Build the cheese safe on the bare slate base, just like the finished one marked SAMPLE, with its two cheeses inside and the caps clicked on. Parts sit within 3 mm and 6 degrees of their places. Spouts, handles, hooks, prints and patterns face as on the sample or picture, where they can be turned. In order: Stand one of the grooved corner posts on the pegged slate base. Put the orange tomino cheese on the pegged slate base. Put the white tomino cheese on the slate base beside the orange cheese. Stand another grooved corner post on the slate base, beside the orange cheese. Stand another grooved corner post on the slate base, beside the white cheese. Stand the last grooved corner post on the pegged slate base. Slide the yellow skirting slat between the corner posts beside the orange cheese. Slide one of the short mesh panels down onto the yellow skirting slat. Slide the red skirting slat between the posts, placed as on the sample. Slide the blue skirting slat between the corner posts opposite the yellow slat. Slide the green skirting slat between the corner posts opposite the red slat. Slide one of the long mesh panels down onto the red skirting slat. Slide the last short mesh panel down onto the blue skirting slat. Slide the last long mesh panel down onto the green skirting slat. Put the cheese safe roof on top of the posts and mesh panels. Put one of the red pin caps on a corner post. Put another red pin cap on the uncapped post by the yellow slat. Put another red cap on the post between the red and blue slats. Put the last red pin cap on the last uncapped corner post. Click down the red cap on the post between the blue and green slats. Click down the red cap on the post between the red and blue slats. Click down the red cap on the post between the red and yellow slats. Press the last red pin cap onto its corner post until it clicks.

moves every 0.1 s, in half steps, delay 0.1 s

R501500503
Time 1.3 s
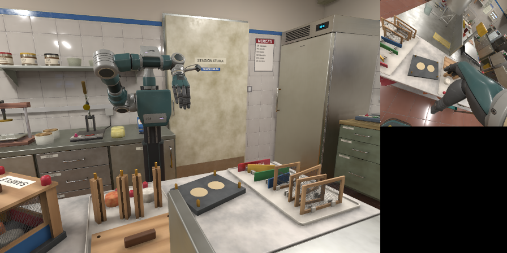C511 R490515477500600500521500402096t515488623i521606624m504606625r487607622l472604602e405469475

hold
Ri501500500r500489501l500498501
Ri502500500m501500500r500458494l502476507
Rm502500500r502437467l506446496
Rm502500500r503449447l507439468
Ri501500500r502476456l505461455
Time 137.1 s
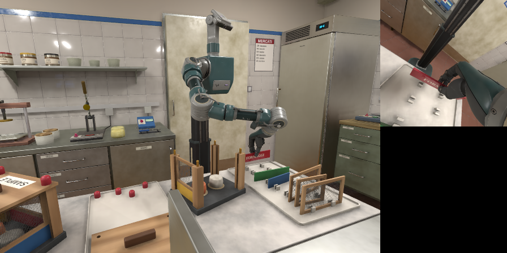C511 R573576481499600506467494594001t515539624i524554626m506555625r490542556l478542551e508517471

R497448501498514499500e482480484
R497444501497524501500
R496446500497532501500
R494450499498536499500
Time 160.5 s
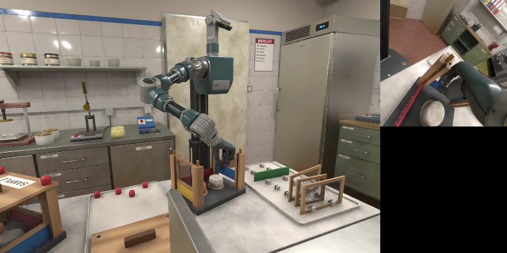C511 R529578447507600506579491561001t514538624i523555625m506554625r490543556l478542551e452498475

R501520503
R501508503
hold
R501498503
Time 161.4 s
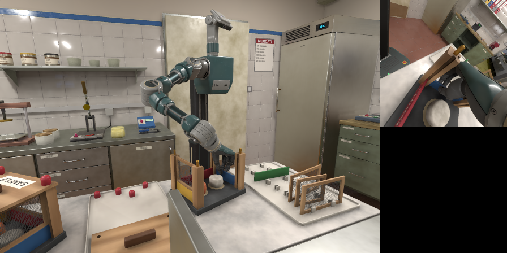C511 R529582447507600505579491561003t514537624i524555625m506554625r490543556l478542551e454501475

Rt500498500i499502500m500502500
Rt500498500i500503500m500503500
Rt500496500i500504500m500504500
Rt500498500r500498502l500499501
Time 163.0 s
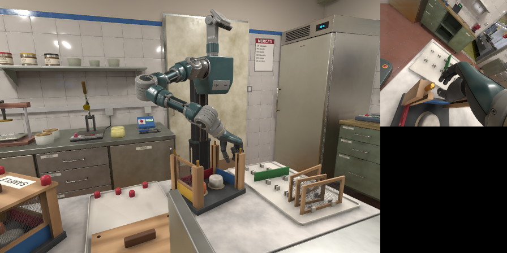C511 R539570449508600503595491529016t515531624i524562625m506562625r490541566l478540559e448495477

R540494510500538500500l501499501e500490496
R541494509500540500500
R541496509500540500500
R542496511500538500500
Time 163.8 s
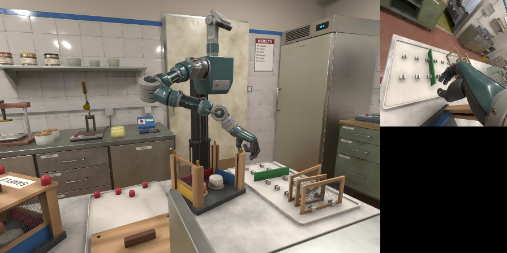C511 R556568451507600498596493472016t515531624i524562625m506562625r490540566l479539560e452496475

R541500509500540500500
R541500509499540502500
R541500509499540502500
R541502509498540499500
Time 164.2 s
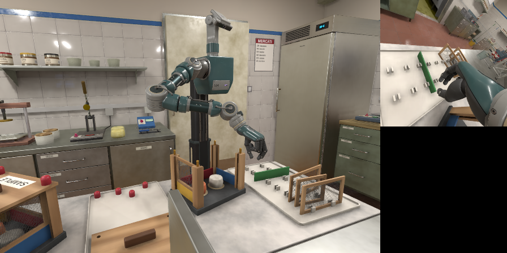C511 R565569453506600496584493445016t515531624i524562625m506562625r490540566l479539560e459506475

R540504508498540499500
R540506508499538502500
R540508510499538502500
R540510510500538500500
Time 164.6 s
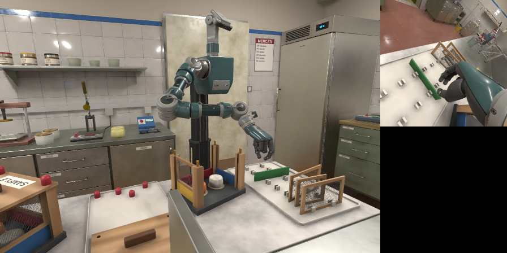C511 R574570454504600495564493424016t515531624i524562625m506562625r490540566l479539560e470517476

R539512509500538500500
R534518509499536502500e565532512
R533524508499530502500
R526528507500524500500
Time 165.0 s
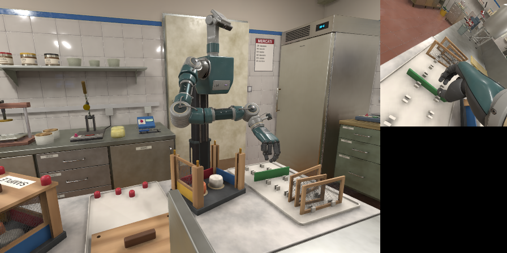C511 R582573455502600494541494409016t515531624i524562625m506562625r490540566l479539560e484526479

R516530505500516500500
R507526504
R502516504
hold
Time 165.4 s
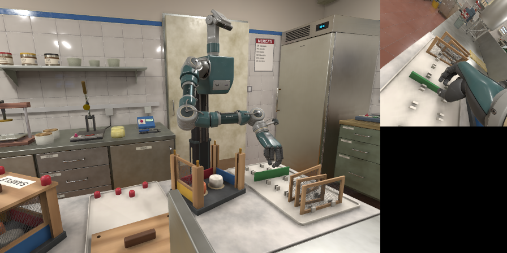C511 R585579456502600494532494405016t515531624i524562625m506562625r490540566l479539560e491531482

hold
R501498503
R501500503
R500508500
R498518499501500498500
R499526502
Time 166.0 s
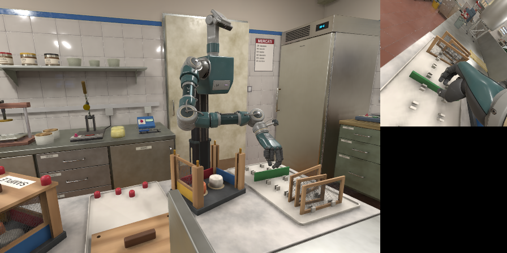C511 R585580455502600494532494405016t515531624i524562625m506562625r490540566l479539560e491531482

R499528502
R501522503
R501514503
R502508504
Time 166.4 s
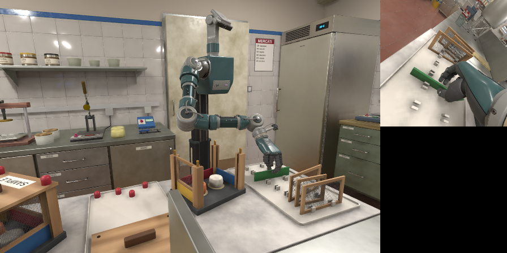C511 R584586455503600495532494405016t515531624i524562625m506562625r490540566l479539560e491532484

R501502503
hold
Rt500503500i500498500m500497500
Rt500505500i500496500m500495500
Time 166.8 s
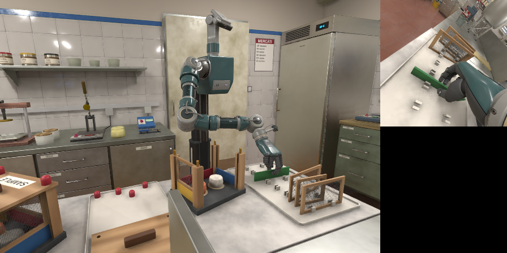C511 R584587455503600495532494405016t515531624i524562625m506562625r490540566l479539560e491533484

Rt500505500i500496500m500495500
Rt500505500i500495500m500495500
Rt500505500i500495500m500495500
Rt500505500i500495500m500495500
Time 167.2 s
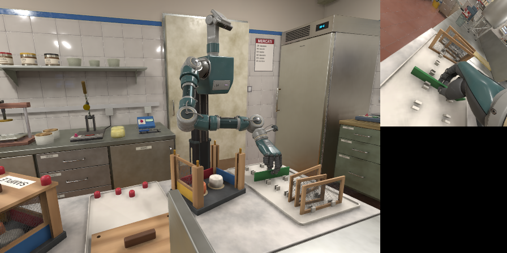C511 R584587455503600495532494405005t515537625i524557625m506556626r490540566l479539560e491533484

Rt500500499i500495500m500500499
Rt501505498i499498499m500498498r500500499
Rt501510496i499497498m500496497r500500497l500500498
Rt501513496m500495498
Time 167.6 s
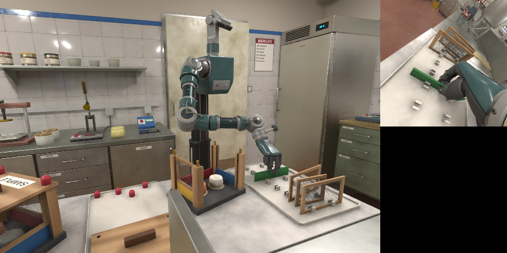C511 R584587455503600495532494405003t515537625i524554626m506555625r490540566l479539560e491533484

R501498503i499496498r500500497l501500497
R501486503r500500497
R501470503t501510497r500500497l501501497
R501458503r500500497e498486485
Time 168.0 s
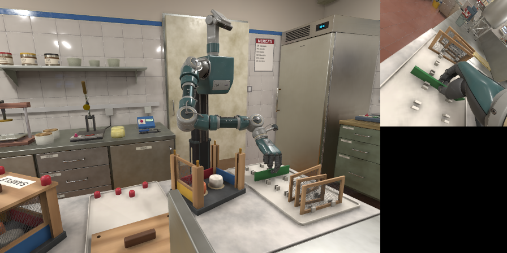C511 R584585455503600495532494405002t515539624i524555625m507555625r490540562l480539556e491532484

R501452503e499484483
R501460503r500500497l500500498e498488487
R501474503
R501488503
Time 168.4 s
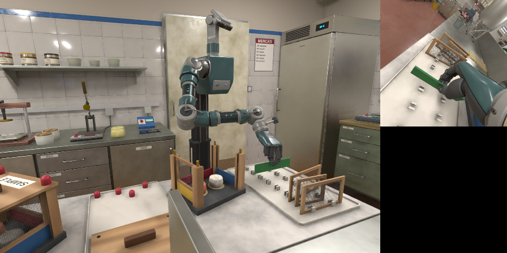C511 R584576455503600495532494405002t515539624i524555625m507555625r491540559l479540554e491530481

Rr499501498l500501498
R501498503
hold
R501496503r500502499l500501499
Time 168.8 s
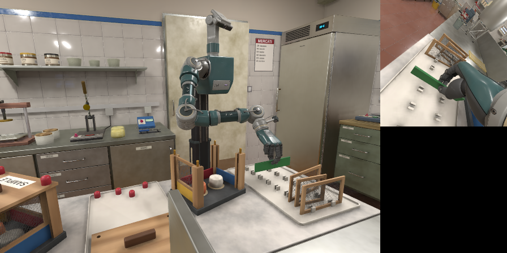C511 R584576455503600495532494405002t515539624i524555625m507555625r490541557l479541552e491530481

R502482501
R498464496
R490444482502498501500
R480432464503494502500
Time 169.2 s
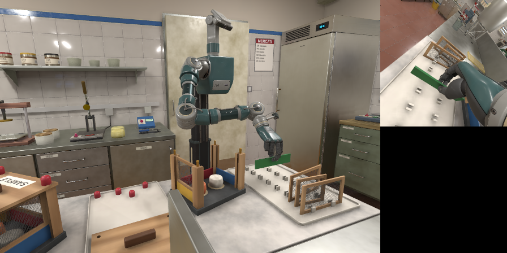C511 R584572455503600495532494405002t515539624i524555625m507555625r490542556l478541551e491529480

R469428444505490503500e466450463
R459434429508490502500e459444463
R450442421508490502500
R441452420507488504500
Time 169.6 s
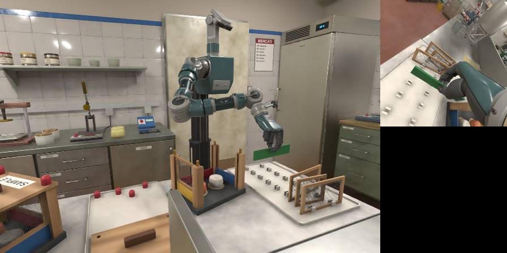C511 R576556441501600500539499408002t515539624i524555625m507555625r490542556l478541551e484519473

R433458425507488504500
R426462429507488504500
R418466439507488504500
R411468446505490503500
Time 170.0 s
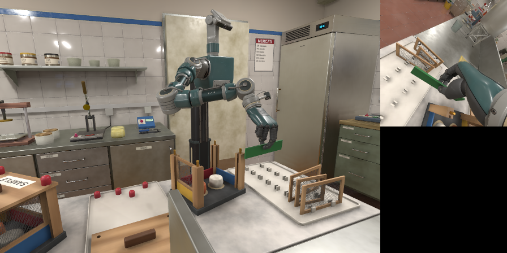C511 R561548424497600505547505412002t515539624i524555625m507555625r490542556l478541551e473509470

R404472458504490505500
R400474468506488506500e434452512
R400476477506488506500
R403480483506490506500
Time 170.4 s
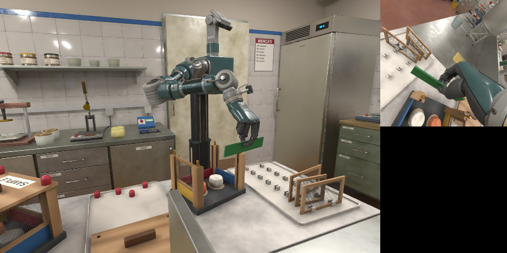C511 R540542415493599508554511417002t515539624i524555625m507555625r490542556l478541551e459500472

R417488490505494503500
R434494493502496501500
R462510498
R483520501
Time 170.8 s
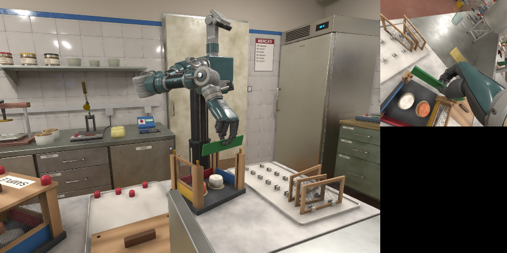C511 R523540412491599511558514420002t515539624i524555625m507555625r490542556l478541551e448492476

R496526502
R499524502
R500514504
R500504504
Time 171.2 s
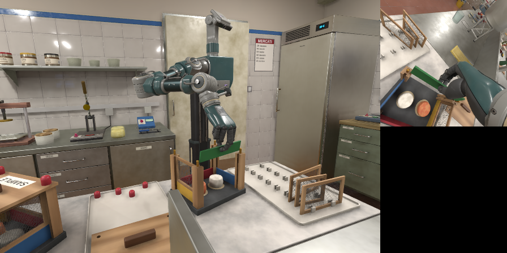C511 R522546412491599511558514420002t515539624i524555625m507555625r490542556l478541551e447493477

hold
hold
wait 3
R502504504499500502500
R504510505
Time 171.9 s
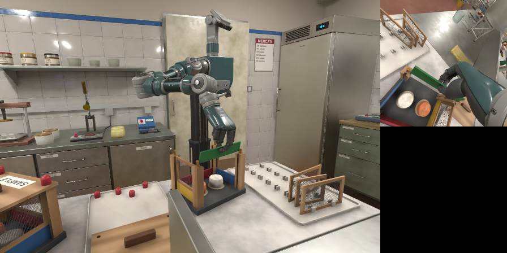C511 R522546412491599510558514419002t515539624i524555625m507555625r490542556l478541551e447493477

R504512505
R502508504
R502504501498498499500
R501502503495498497500
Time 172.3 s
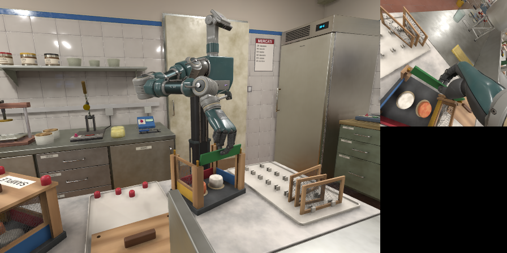C511 R523548412490599510558514420002t515539624i524555625m507555625r490542556l478541551e447494477

R499504506488500493500
R495506511483500490500
R495504511486500492500
R499500506
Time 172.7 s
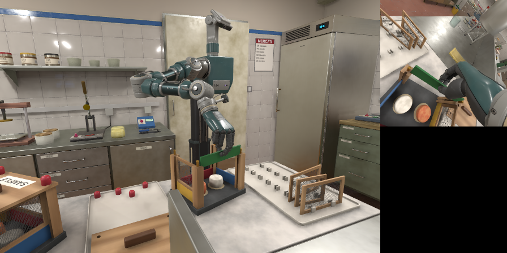C511 R522550413496600501559504419002t515539624i524555625m507555625r490542556l478541551e443492480

hold
hold
R500502504495500497500
R498506508490500494500t501511496m499494497r500501500
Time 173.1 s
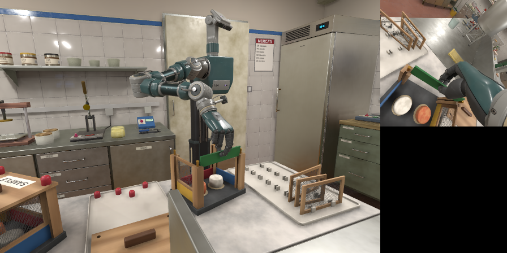C511 R522550412497600500559502419002t515539624i524555625m507555625r490542556l478541551e442492481

R495508509488500493500
R496510507490500494500
R500518507493500496500i499495498
R501526505497500498500
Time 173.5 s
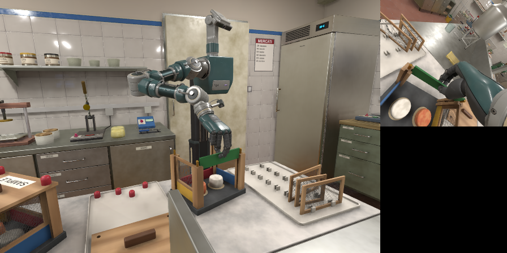C511 R521552413502600492558493419001t515539624i524555625m506555625r490543556l478541551e439490483

R501534503
R500542504
R501546505
R500548504
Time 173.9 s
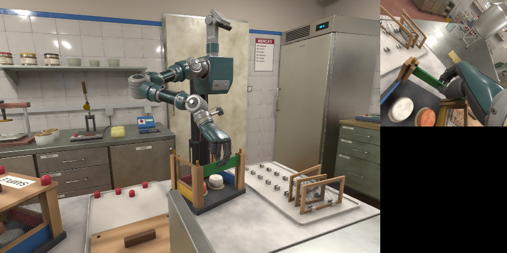C511 R521560413502600492558492419001t515539624i524555625m506555625r490543556l478541551e440493484

R501550503
R501550503
R501550503
R502550504
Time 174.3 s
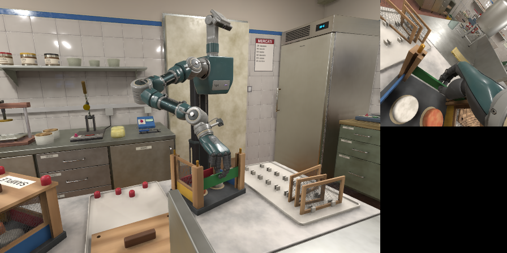C511 R521572413502600492558492419001t515539624i524555625m506555625r490543556l478541551e442499484

R502546504
R501540503
R501528503
R501516503
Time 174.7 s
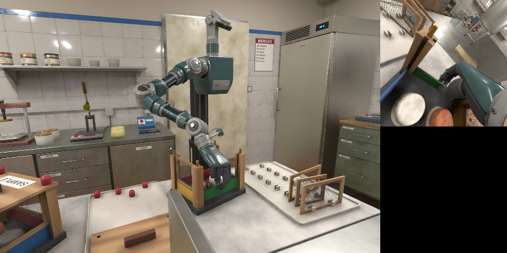C511 R522580413503600492558492419001t515539624i524555625m506555625r490543556l478541551e445504485

R501508503
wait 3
Rt501506498i499498499m500497499
R501500503t501500500i500499500m500499500
Rt500499500i500501500m500501500
Rt500499500i500502500m500502500
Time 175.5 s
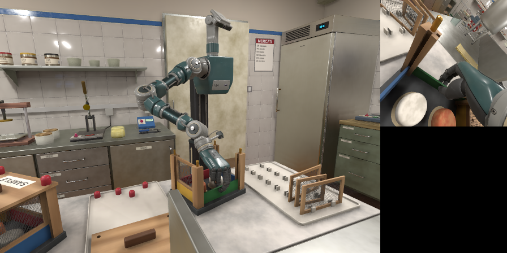C511 R522583413503600491558492419004t515537624i524555625m506555625r490543556l478541551e446506485

Rt500498500i500503500m500503500
Rt500498500i500503500m500503500
Rt500496500i500503500m500504500
Rr500499502l500499501
R500496504t500499500r500497504l500499503
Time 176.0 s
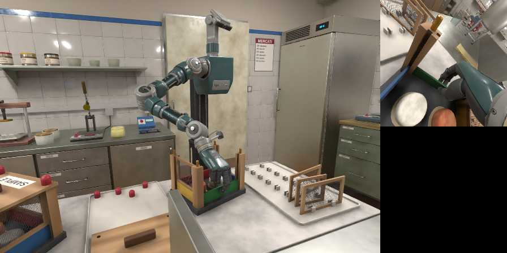C511 R522583413503600492558492419010t515535624i524559625m506559625r490543556l478541551e446506485

R500480504r500498506l501497504e494482494
R505464503l501499505
R522450499r500500503
R543448495500504500500r500500502l500500503
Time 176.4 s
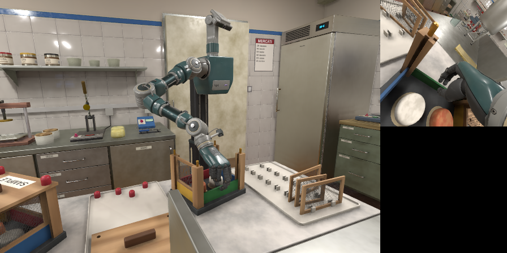C511 R522580413502600491558492419012t515533624i524560625m506561625r490541562l479539555e445503484

R570452489501508498500r500500502
R593460486501510498500r500500502l500500502
R604468483502510501500r500500502l500500502
R608474484502512501500
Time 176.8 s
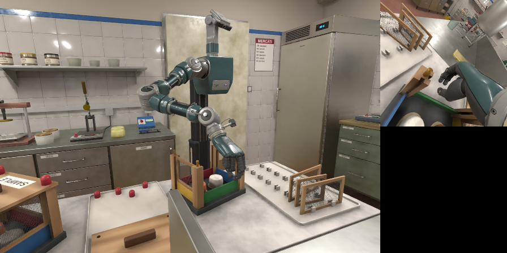C511 R535570411503600492554492416012t515533624i524560625m506561625r490541564l479539558e452507480

R608478484501512498500r500500501
R608482484501512498500
R608486484500512500500
R608486484500512500500e610508477
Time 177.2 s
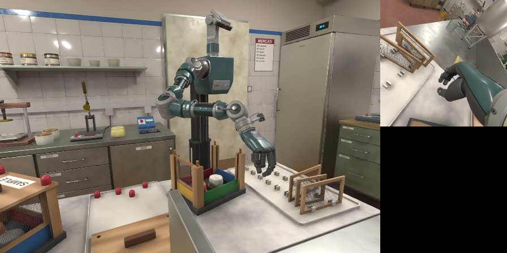C511 R559565407503600494547493412012t515533624i524560625m506561625r490541566l478539560e474516474

R608488484498512499500
R606488483498512499500
R605492484501510498500
R600494486501510498500
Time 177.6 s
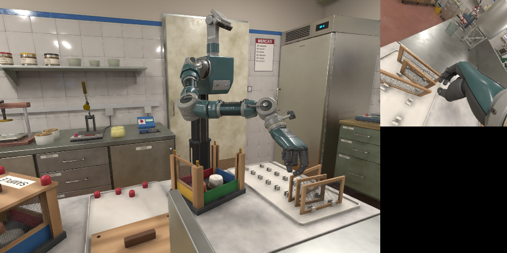C511 R582563402502600494539494408012t515533624i524560625m506561625r490541566l478539560e498517470

R583498490
R563502492498504499500
R535510496
R514514499
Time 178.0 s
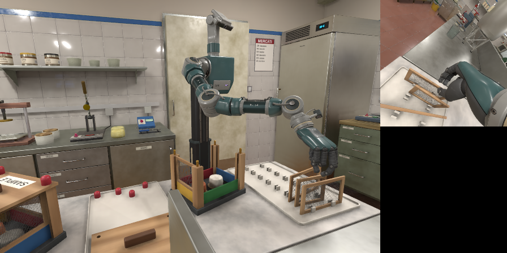C511 R601563399503600495534495406012t515533624i524560625m506561625r490541566l478539560e520513471

R503508502
hold
hold
hold
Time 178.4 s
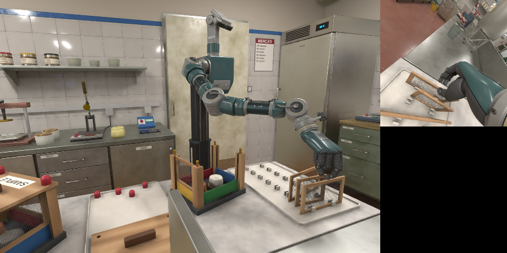C511 R603565399503600495533494406012t515533624i524560625m506561625r490541566l478539560e523512471

hold
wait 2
R500514504
R498528503
R500530504
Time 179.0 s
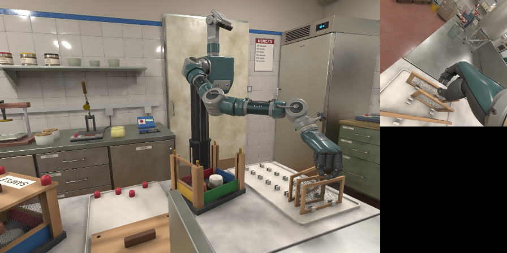C511 R603566399503600495534494406012t515533624i524560625m506561625r490541566l478539560e523513472

R499522502
hold
R500502504
hold
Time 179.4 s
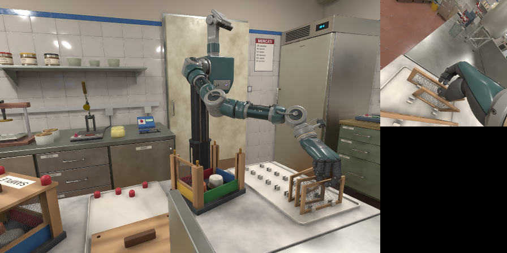C511 R603571399503600495533494406012t515533624i524560625m506561625r490541566l478539560e525514473

Rt500503500i500498500m500497500
Rt500505500i500496500m500495500
Rt500505500m500495500
Rt500505500i500496500m500495500
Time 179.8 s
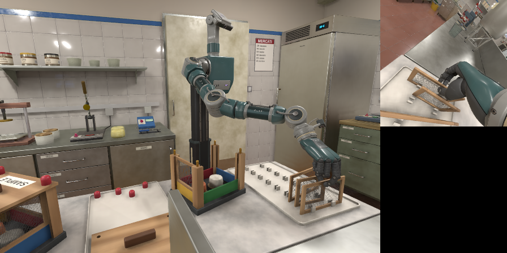C511 R603571399503600495533494406006t515537625i524557625m506557625r490541566l478539560e525514473

Ri500496500m500495500
Rt500501499i500499500m500499499
Rt501506498i499499499m500498498r500500499l500500499
Rr500500497l501500497
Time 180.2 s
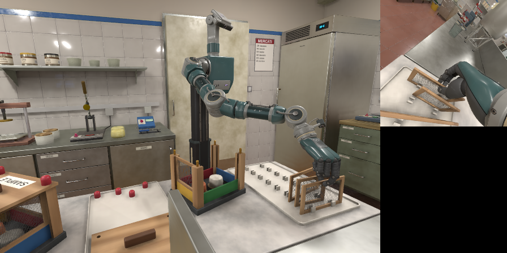C511 R603571399503600495533494406003t515537625i524555626m506555626r490541566l478539560e525514473

R501496503t500507498m500497499
R500484504i499498499r500500497
R500470504t500505499l500501498
R501456503
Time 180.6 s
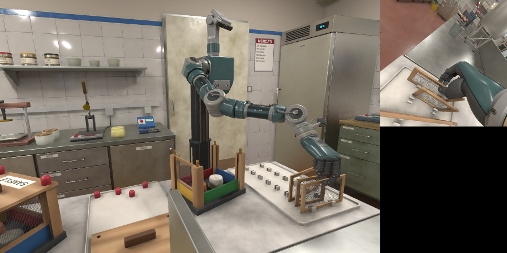C511 R603570399503600495534494406003t515539624i524556625m507556626r490540563l479539557e524514473

R499452502i500498500r500501498
R501460503e496482488
R500472504
hold
